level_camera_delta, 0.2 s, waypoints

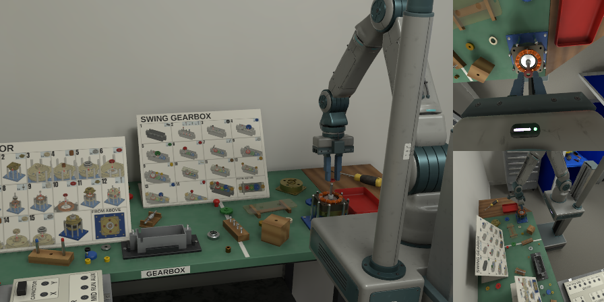R 327 684 1575, 4 98 -17, 97 0 23, 19. Base. Camera 846, 1 36 93, 100 -2 0

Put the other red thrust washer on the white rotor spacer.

R501508499500501499493 B500500500
